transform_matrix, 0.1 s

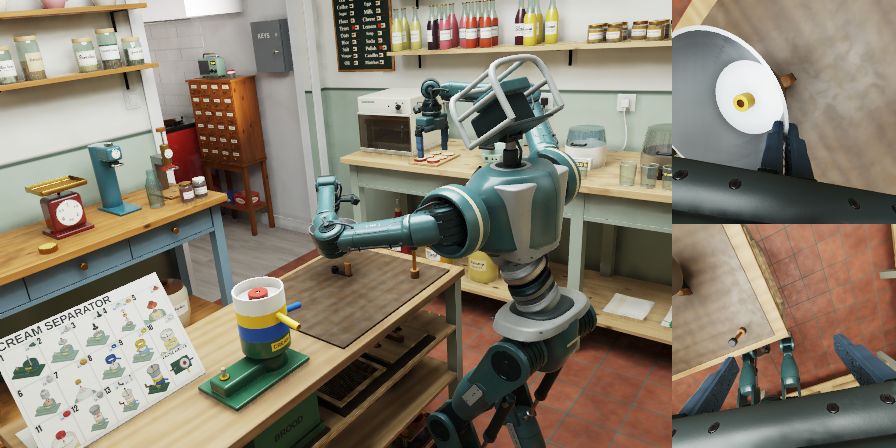R 476 -203 397, 0 0 -100, 0 -100 0, 110. L 590 172 169, 20 -18 -96, -73 63 -27, 4. Base. Camera -813 1235 870, 74 -57 -35, -63 -77 -10
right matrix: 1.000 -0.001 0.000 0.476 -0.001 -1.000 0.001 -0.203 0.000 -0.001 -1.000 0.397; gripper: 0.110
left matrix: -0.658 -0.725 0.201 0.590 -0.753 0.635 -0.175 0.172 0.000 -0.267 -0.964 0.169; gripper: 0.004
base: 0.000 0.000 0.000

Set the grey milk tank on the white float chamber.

right matrix: 1.000 -0.001 0.000 0.476 -0.001 -1.000 0.000 -0.203 0.000 0.000 -1.000 0.397
left matrix: -0.678 -0.710 0.193 0.566 -0.735 0.652 -0.183 0.216 0.004 -0.266 -0.964 0.189; gripper: 0.000
